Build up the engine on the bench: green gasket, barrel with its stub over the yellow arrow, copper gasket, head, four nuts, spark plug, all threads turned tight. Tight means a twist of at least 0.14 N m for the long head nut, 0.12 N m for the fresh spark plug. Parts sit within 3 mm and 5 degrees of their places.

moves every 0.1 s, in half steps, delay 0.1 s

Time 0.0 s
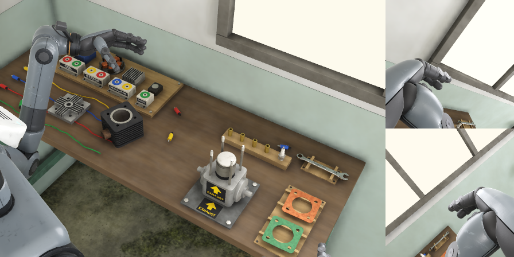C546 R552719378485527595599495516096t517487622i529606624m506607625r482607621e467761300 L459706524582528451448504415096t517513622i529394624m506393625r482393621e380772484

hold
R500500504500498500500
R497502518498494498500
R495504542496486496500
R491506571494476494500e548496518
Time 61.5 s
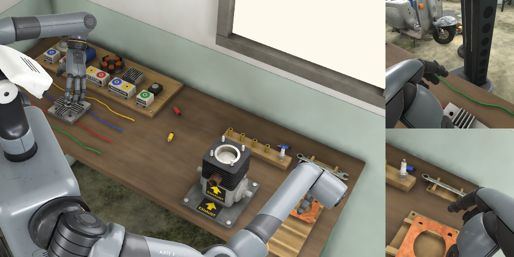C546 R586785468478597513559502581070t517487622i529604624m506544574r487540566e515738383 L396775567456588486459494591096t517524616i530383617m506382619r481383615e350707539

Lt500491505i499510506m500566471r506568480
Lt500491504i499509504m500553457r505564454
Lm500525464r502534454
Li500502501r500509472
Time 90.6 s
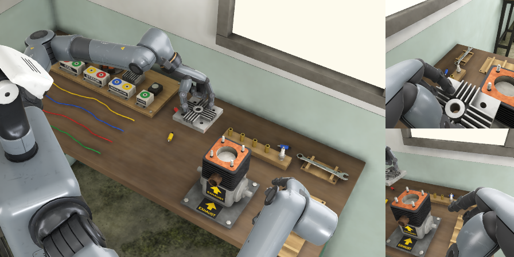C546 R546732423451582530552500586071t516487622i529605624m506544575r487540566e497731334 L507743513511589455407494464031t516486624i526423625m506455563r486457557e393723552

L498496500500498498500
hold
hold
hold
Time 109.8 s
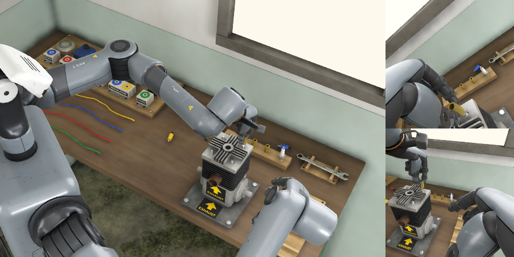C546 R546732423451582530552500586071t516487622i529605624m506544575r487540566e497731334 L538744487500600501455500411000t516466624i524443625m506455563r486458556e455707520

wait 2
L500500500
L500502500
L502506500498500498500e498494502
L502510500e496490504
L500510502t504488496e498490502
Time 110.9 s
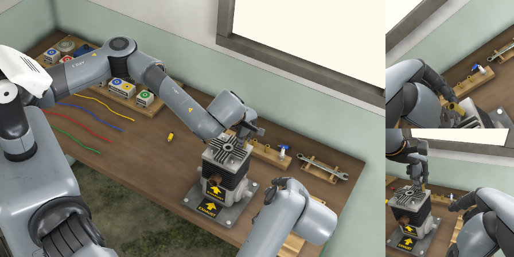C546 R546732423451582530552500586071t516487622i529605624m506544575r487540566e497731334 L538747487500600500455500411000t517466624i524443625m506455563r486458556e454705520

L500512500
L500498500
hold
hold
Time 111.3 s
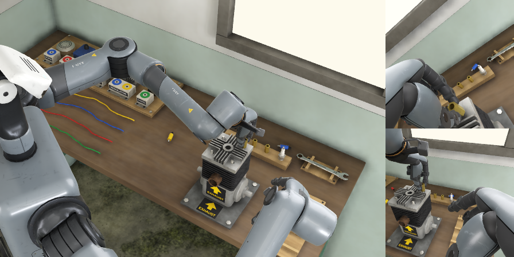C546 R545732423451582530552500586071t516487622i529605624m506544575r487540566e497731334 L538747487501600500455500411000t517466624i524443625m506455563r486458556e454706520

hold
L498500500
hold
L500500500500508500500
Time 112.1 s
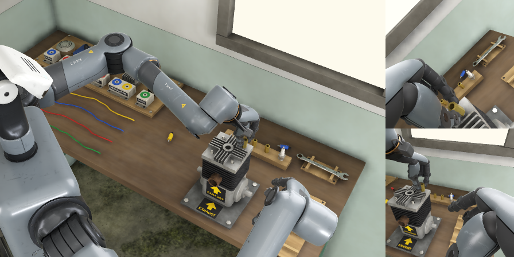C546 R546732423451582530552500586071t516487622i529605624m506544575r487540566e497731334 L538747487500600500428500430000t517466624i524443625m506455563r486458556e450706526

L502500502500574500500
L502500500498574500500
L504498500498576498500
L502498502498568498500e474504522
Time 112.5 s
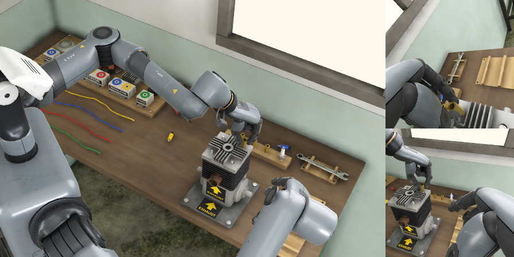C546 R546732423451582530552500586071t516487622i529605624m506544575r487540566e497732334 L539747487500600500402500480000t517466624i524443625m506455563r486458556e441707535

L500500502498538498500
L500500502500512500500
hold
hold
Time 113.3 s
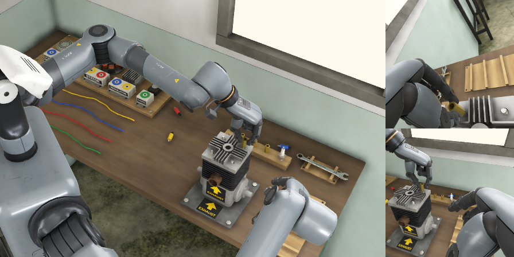C546 R546732423451582530552500586071t516487622i529605624m506544575r487540566e497731334 L539747487500600500400500505001t517466623i525442625m506455563r486458556e438708538

Lt500502500i500499500
Lt500502500i500498500
Lt500505500i500495500m500501502r500501502
Lt501505500i501495500m500501507r500501505
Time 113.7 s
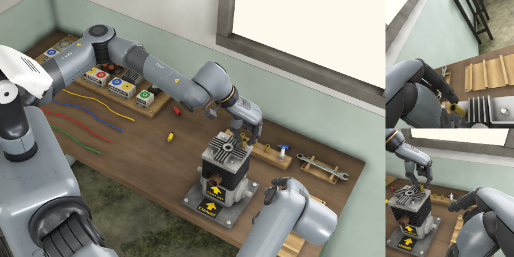C546 R546732423451582530552500586071t516487622i529605624m506544575r487540566e497731334 L539747487500600500400500505006t516469624i525439625m506455563r486458556e438708538

Lm500501508r500502507
Lt500501500i500498500m500501507r500501506
L498500502m500500505r500501505
L493498509r500500503
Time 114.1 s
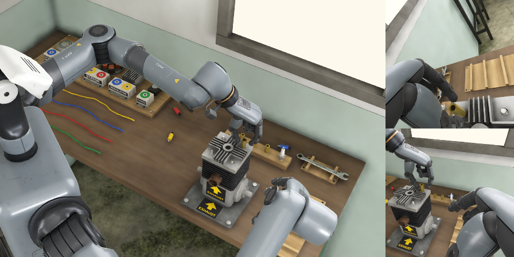C546 R546732423451582530552500586071t516487622i529605624m506544575r487540566e497731334 L539747487500600500400500505011t517473624i525435625m506457572r487460564e438708538

L487498511m500499502r500500502
L478500500
L473500488
L471500488
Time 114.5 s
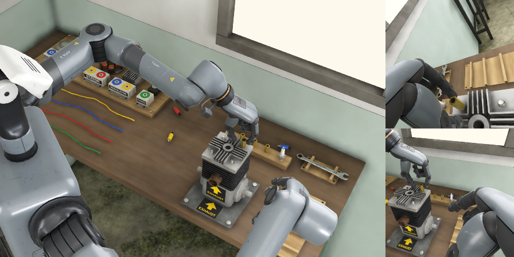C546 R546732423451582530552500586071t516487622i529605624m506544575r487540566e497731334 L536747488500600500400500505014t517473624i526430626m506456575r487460566e435708539

L471500492i499507499
L478500502i499511498
L491500513i499513498
L508500523i499511498
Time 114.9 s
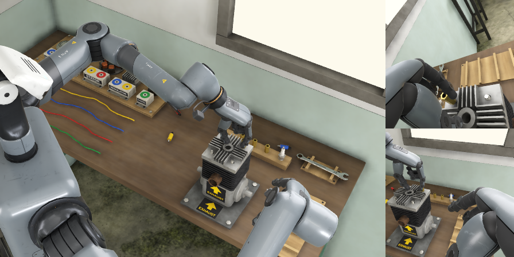C546 R546732423451582530552500586071t516487622i529605624m506544575r487540566e497731334 L531747486500600500400500506012t517473624i525433625m506456575r487460566e433708541

R500500504 L522502530
L532502528i500499500
R504502502 L535506515i501492502e517494489
L524506496i501489503
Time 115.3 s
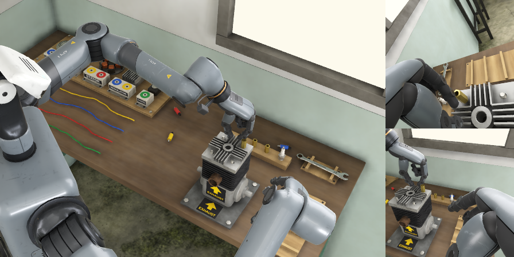C546 R545732424451582530552500586071t516487622i529605624m506544575r487540566e497731334 L535747491500600500400500505006t517473624i524446622m506456575r487460566e433708541

L507502481i501490503
R498500496 L488498475
L474498480i500498500
L469500488
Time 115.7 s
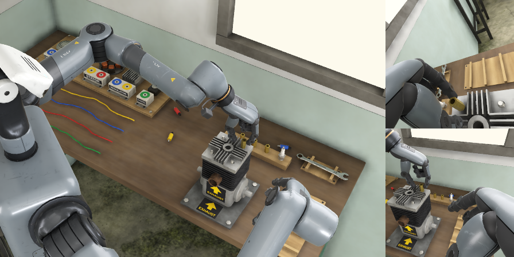C546 R546733423451582530552500586071t516487622i529605624m506544575r487540566e496731334 L536747487500600500400500505013t517473624i525431626m506456575r487460566e435707539

R498498502 L470500498i499506499
L480500506i499510498
L493500515i499511498
L510500523i499508498
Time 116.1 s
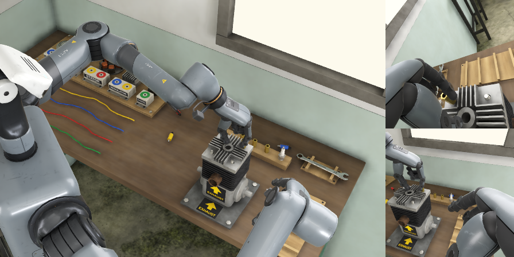C546 R546732423451582530552500586071t516487622i529605624m506544575r487540566e496731334 L531747486500600500400500506012t517473624i525434625m506456575r487460566e433707541

R500500504 L522502530
L532502530i500498501
L536506519i501491503
L526506498i501487504
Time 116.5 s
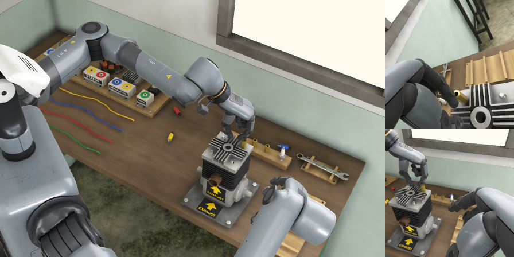C546 R545732423451582530552500586071t516487622i529605624m506544575r487540566e496731334 L534747490500600500400500506005t517473624i524447621m506456575r487460566e433707541

R504502498 L509504481i501488503
R500500494 L486498475i500496501
L470498480
L469498490i500502499
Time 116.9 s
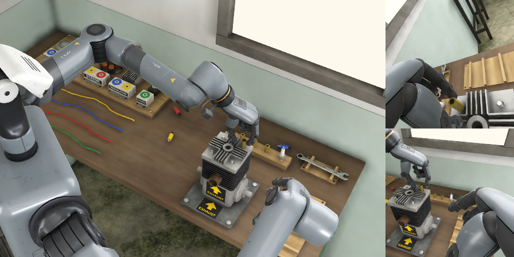C546 R546733423451582530552500586071t516487622i529605624m506544575r487540566e497731334 L536748487500600500400500505013t517473624i526431626m506456575r487460566e436708539

R498498504 L472500498i499507499
L482502505i499510498
L495500514i499511498
L508500523i499508498
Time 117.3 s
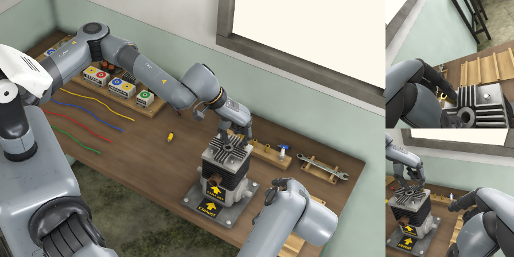C546 R546732423451582530552500586071t516487622i529605624m506544575r487540566e496731334 L531748486500600500400500506012t517473624i525434625m506456575r487460566e433708541

L520500531e502490498
R502502504 L532502530i500498501
R504502502 L537504517i501492503
L526506498i501488504
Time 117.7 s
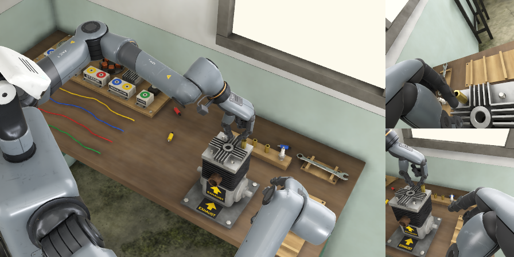C546 R545732424451582530552500586071t516487622i529605624m506544575r487540566e497731334 L535747491500600500400500505006t517473624i524446621m506456575r487460566e433707541

L507504481i501488503
L486500477
L472498480i500499500
L469500488
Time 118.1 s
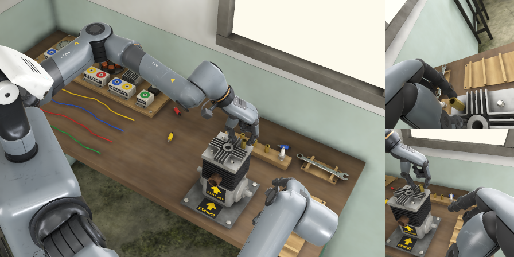C546 R546732423451582530552500586071t516487622i529605624m506544575r487540566e497731334 L535748487500600500400500505014t517473624i526430626m506456575r487460566e435707539

L472500498i499506499
L483500507i499509498
L495500514i499509498
L510500523i499507499
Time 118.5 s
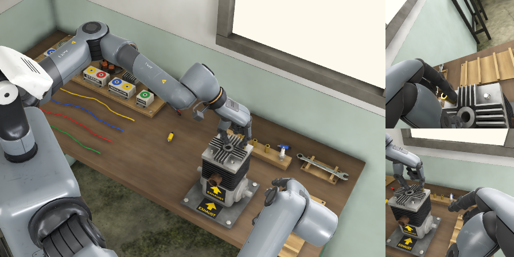C546 R546732423451582530552500586071t516487622i529605624m506544575r487540566e497731334 L531748486500600500400500506012t517473624i525434625m506456575r487460566e433707541

L522502528
R502500504 L533502532i500499500
L536506521i501491502
L526508500i501486504
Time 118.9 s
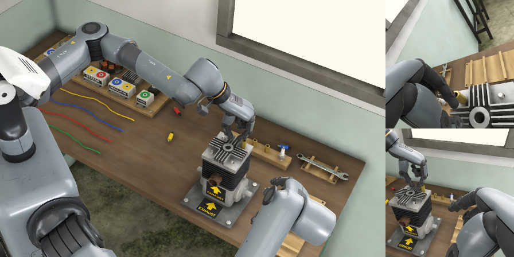C546 R545732423451582530552500586071t516487622i529605624m506544575r487540566e497731334 L534747490500600500400500506005t517473624i524448621m506456575r487460566e433708541

L509504481i501486504
R500500494 L488498475
L472496480i500499500
L469498490i500502499
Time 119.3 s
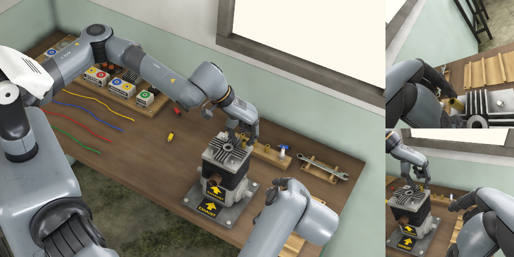C546 R546732423451582530552500586071t516487622i529605624m506544575r487540566e497731334 L536748487500600500400500505013t517473624i526430626m506456575r487460566e436708539

R498500504 L480502498i499506499
L516502505i499510498
L545500511i499510498e529496480
L537500511i499507499e521492484
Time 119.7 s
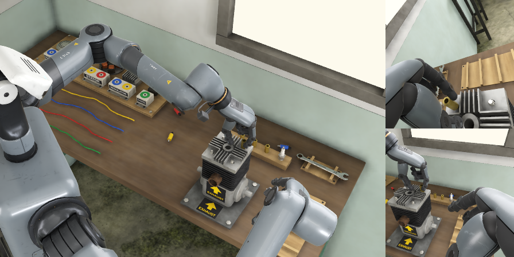C546 R546732423451582530552500586071t516487622i529605624m506544575r487540566e497731334 L534748486500600500400500506013t517473624i525432625m506456575r487460566e435708539

L514502505i500503500
Li500498501
hold
Li500497500
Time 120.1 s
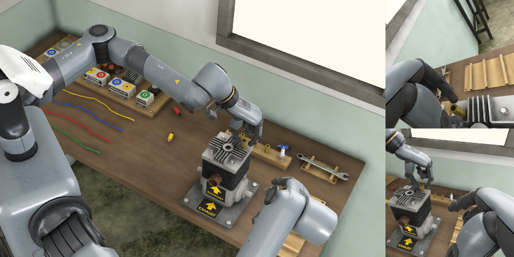C546 R546732423451582530552500586071t516487622i529605624m506544575r487540566e497731334 L539748487500600500400500505010t517473624i525437625m506456575r487460566e438707537

hold
Li500499500
hold
hold
L494498504
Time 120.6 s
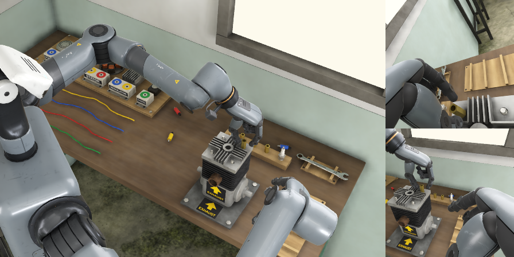C546 R546732423451582530552500586071t516487622i529605624m506544575r487540566e497731334 L539748487500600500400500505011t517473624i525434625m506456575r487460566e438707538

L487498511
L480498506
L473498492
L471500486
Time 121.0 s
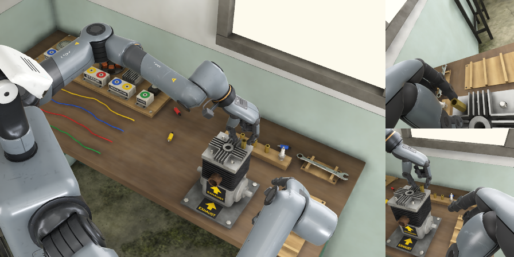C546 R546732423451582530552500586071t516487622i529605624m506544575r487540566e497731334 L536748488500600500400500505012t517473624i525433625m506456575r487460566e436707539

L469500486i499506499
L474500496i499510498
L485500507i499512498
L501500518i499508498
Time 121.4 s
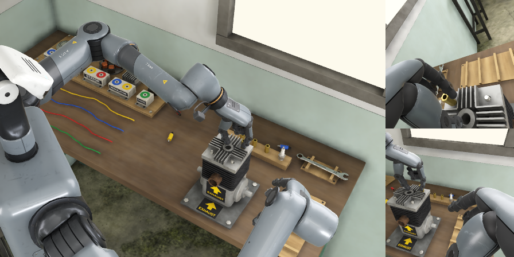C546 R546733423451582530552500586071t516487622i529605624m506544575r487540566e497731334 L532748485500600500400500506014t517473624i526429626m506456575r487460566e433707541

L516502525
L528504522i500499500
L535504517i500494502
L530504504i501489504
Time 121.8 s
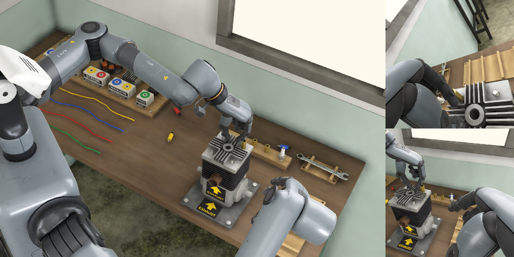C546 R545732423451582530552500586071t516487622i529605624m506544575r487540566e497731334 L533747490500600500400500505006t517473624i524446621m506456575r487460566e433708541

L517506487i501486504
R502500496 L498504476i501488503
L480498473i501492502
L471498482
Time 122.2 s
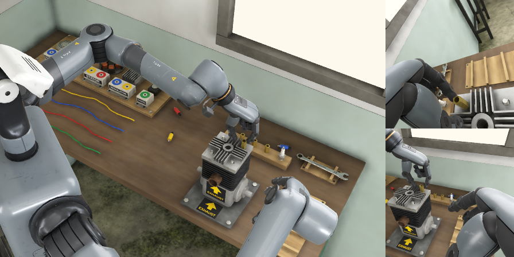C546 R546733423451582530552500586071t516487622i529605624m506544575r487540566e497731334 L537748489500600500400500505012t517473624i525433625m506456575r487460566e435708539

R498498502 L467500491i500502500
R498500504 L476500502i499505499e485490509
L491500509i499508498e489492507
L505500516i499508498
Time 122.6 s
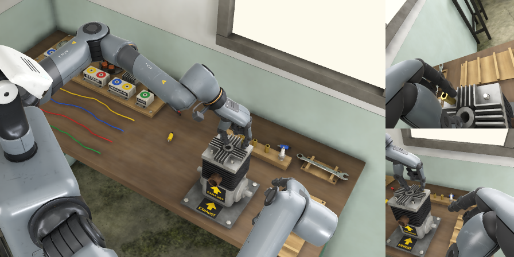C546 R546732423451582530552500586071t516487622i529605624m506544575r487540566e497731334 L531748486500600500400500506015t517473624i526427627m506456575r487460566e433707541

R500498502 L516500525i499506498
L526500530
L535500533
L534500529i500494502
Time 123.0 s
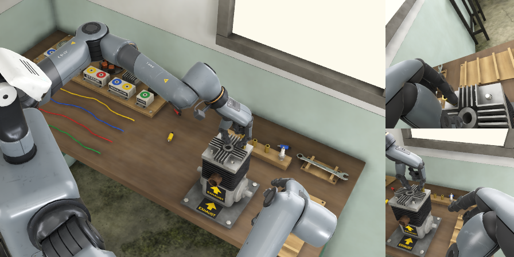C546 R545732422451582530552500585071t516487622i529605624m506544575r487540566e497732334 L533748486500600499400500508008t517473624i525442622m506456575r487460566e433708541

R505504510 L523504516i501485505
L505508492i502479507
R506504496 L490506475i502478507
R503500490 L477506466i502479505
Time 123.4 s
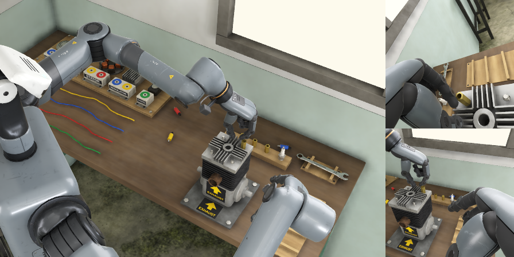C546 R545732425451582529551500586071t516487622i529605624m506544575r487540566e497732334 L535747491500600500400500505006t517473624i524445621m506456575r487460566e434708540

R501500488 L473508462i502480504
L481510463498506502500i501483502
R503502488 L496504468i501490501
L509504485
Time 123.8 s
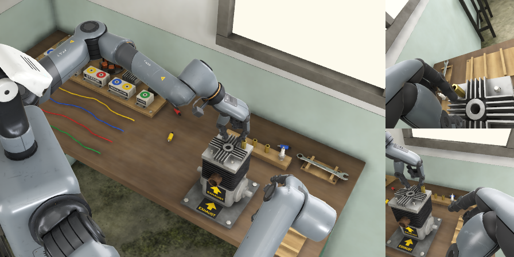C546 R545732425451582529551500586071t516487622i529605624m506544575r487540566e497732334 L530747490501600500400501503011t517473624i525435625m506456575r487460566e432708542

L523506512
R503502510 L530506530500500502500
R499500516 L531504534i500498501
R499498514 L521502518500498500500i499503500e510492493
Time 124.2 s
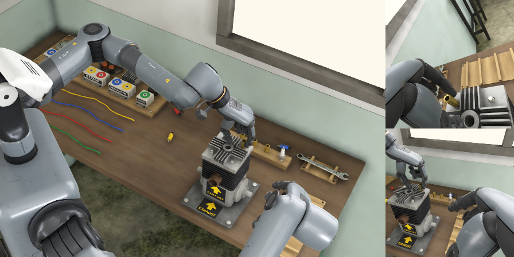C546 R546733421451582530552500585071t516487622i529605624m506544575r487540566e496732333 L534748488500600500400500507017t517473624i526424626m506456575r487460566e434708540

L508498493i499508499e510492493
R500500496 L494498478i499508498
L480500475i499506499
R498500498 L473500482
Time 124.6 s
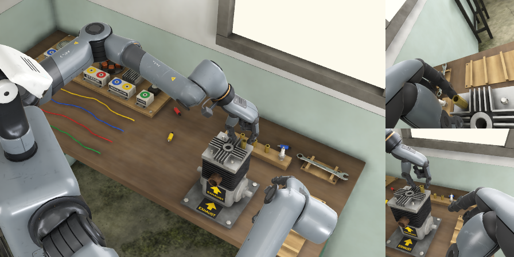C546 R546732424451582530552500586071t516487622i529605624m506544575r487540566e497731334 L536748489500600500400500505014t517473624i526430626m506456575r487460566e435707539

R498498496 L469500488i499508499
L474500498i499511498
L487500507i499512498
L503502518i499507498
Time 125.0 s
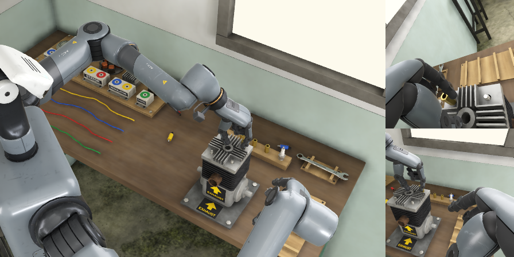C546 R546733423451582530552500586071t516487622i529605624m506544575r487540566e497731334 L532748486500600500400500505014t516473624i526429626m506456575r487460566e433708541

L516502525
L528504524
L536504519i500493502
L531506506i501487504
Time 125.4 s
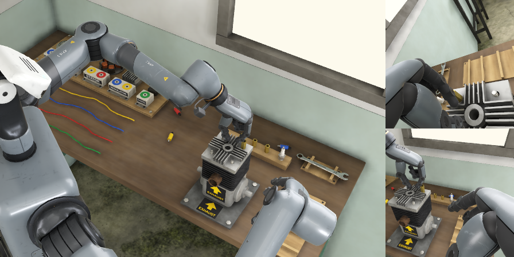C546 R545732423451582530552500586071t516487622i529605624m506544575r487540566e497731334 L533748489500600500400500505005t516473624i524447621m506456575r487460566e433708541

L517508489i501484505
L498504474i501485504
L480500473i501494502
L471500482t501500500i500499500
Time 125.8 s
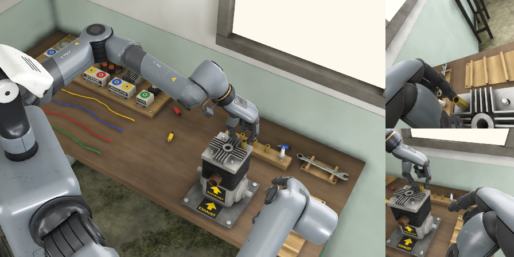C546 R546733423451582530552500586071t516487622i529605624m506544575r487540566e497731334 L536748489500600500400500505012t516473624i525432625m506456575r487460566e436708539

L469500494i500503499
L496500496i500505499e500494500
L537502505t501503501i499509499e525492482
L545502507i499509499e530498478
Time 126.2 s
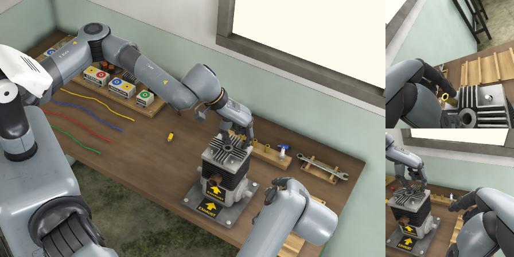C546 R546732423451582530552500586071t516487622i529605624m506544575r487540566e496731334 L533748486500600500400500505014t517472623i526427626m506456575r487460566e434708540

L524502504i500504499
Lt500499500i500501500
Li500499500
Lt499498499
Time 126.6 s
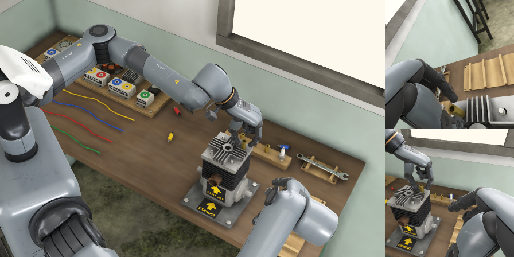C546 R546732423451582530552500586071t516487622i529605624m506544575r487540566e497731334 L539748487499600500400499505012t517474624i525436625m506456575r487460566e438707537

hold
hold
hold
Lt500501500
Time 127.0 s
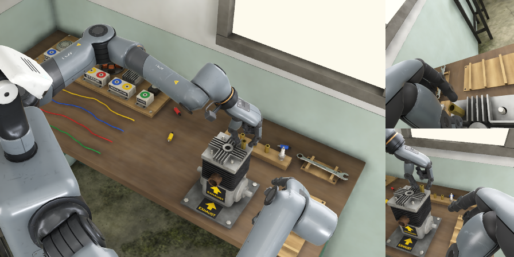C546 R546732423451582530552500586071t516487622i529605624m506544575r487540566e497731334 L538748487500600500400500505011t516473623i525435625m506456575r487460566e438708538

hold
L498498502
L493498509
L485498509
L476498498
L471500488
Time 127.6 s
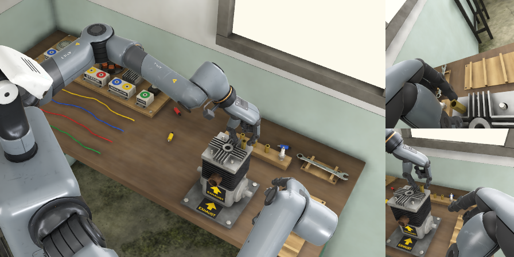C546 R546732423451582530552500586071t516487622i529605624m506544575r487540566e497731334 L537748488500600500400500505012t516473623i525434625m506456575r487460566e436708539

L469500486
L473500494i499506499
L487500507i499506499
L499502516i499505499
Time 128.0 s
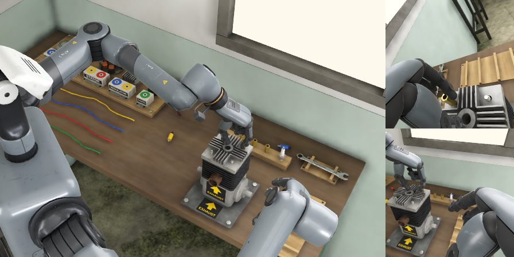C546 R546732423451582530552500586071t516487622i529605624m506544575r487540566e497731334 L531748485500600500400500505013t516473623i525432625m506456575r487460566e433708541

R500500504 L514502523
L526502524
L536504523i500494501
L535506515i501488503
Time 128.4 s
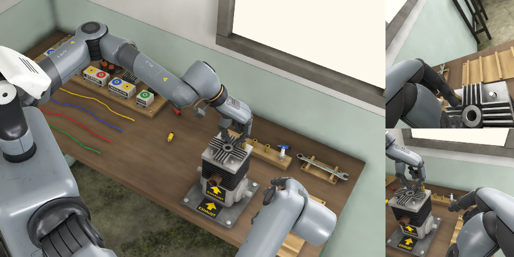C546 R545732423451582530552500586071t516487622i529605624m506544575r487540566e497731334 L532747488500600500400500506006t516473623i524446622m506456575r487460566e433708541

L524508500i501482505
L509506485i502477507
R506502496 L494506476i502472508
L484506471i503470508
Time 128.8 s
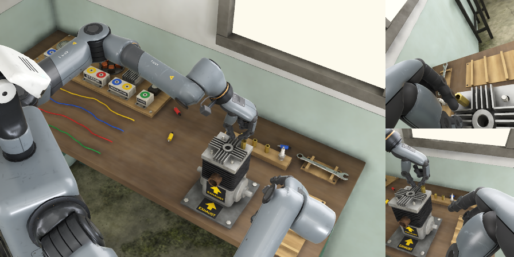C546 R545732424451582529551500586071t516487622i529605624m506544575r487540566e497731334 L535747490500600500400500505003t516473623i524451619m506456575r487460566e435708540

L479508467i503469506e490496507
R503504492 L484512473500504502500i503470504
L497512490i502473503
L509508513
